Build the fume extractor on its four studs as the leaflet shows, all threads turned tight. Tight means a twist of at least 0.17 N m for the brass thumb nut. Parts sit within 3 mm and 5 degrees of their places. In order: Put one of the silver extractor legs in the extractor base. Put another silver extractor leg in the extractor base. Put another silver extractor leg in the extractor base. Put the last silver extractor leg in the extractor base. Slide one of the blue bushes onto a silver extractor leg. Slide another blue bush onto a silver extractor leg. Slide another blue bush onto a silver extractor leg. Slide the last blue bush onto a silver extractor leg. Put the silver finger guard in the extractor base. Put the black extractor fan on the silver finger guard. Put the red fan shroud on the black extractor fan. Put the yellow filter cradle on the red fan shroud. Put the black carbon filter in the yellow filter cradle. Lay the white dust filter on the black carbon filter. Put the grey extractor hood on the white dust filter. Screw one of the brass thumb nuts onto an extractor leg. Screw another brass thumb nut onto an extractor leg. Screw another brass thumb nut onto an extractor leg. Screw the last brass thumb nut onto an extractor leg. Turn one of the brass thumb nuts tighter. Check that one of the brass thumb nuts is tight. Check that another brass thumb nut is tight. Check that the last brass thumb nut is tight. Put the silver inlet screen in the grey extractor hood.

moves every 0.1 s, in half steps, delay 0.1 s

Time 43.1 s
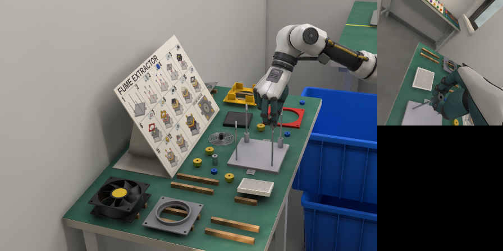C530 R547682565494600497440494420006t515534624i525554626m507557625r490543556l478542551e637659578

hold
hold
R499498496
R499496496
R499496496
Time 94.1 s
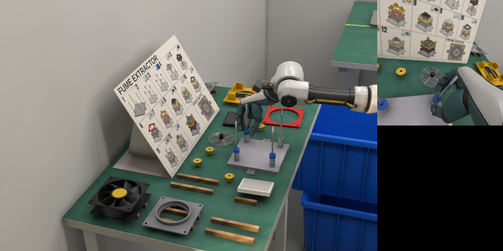C530 R533709600480596481438502578027t515526624i524568625m506568625r490541563l478540558e634666562

Rr500500502l501500501
Rr500500502
hold
Rr500499501l500499501
Rr500499501
R510492510502502500500t500497500i500502500m500502500
R530484533504504497500
R550480556505508495500
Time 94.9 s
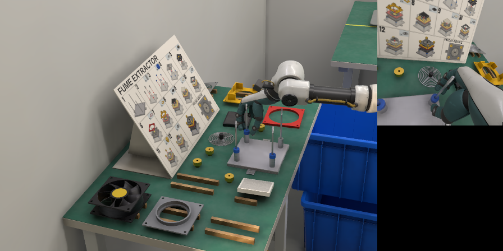C530 R535707603480597483439501579031t515524624i524569625m506570625r490540566l479539560e636666565

R563482570507510493500
R566486578507510493500
R569490579506510491500
R571496581506510491500
R569500579506510491500
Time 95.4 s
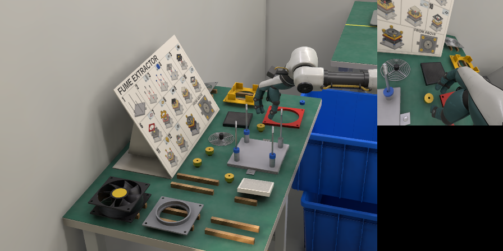C530 R553705623486598490446501584032t515523624i524570625m506570625r490540566l479539560e650659581

R569504579506510491500
R569506581506510491500
R569508579506508491500
R569510579506510491500
R568514577506510491500
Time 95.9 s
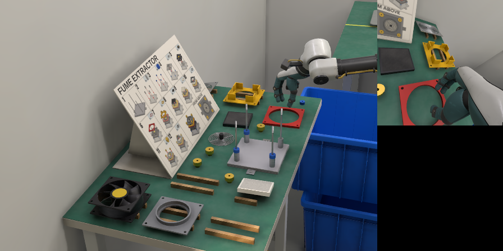C530 R571708645493600496454501589032t515523624i524570625m506570625r490540566l479539560e661648595

R566520576506510491500
R560526567505508491500
R550526554505508493500
R533518537503506495500
R513508516
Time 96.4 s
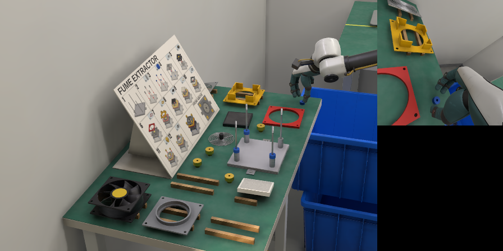C530 R585714661500600500460500592032t515523624i524570625m506570625r490540566l479539560e663643598

hold
R499496496
hold
R500498498
R499504496
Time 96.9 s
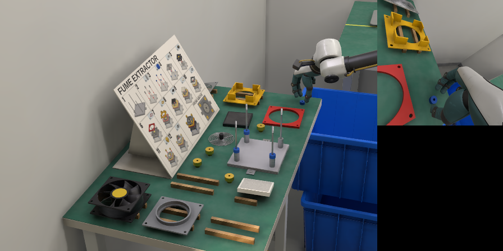C530 R586715661500600500460500592032t515523624i524570625m506570625r490540566l479539560e663644598

R501510494
R501512496
R500512498
R500508498
R500504498
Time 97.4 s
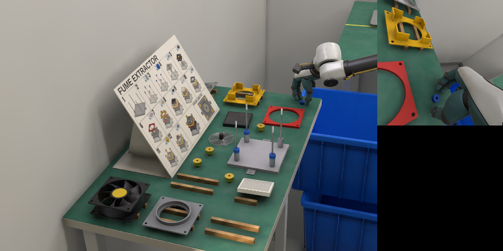C530 R586718661500600500460500592032t515523624i524570625m506570625r490540566l479539560e661646596

hold
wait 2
Rt500505500i500495500m500495500
hold
Ri500495500m500495500
Rt500503500i500495500m500495500
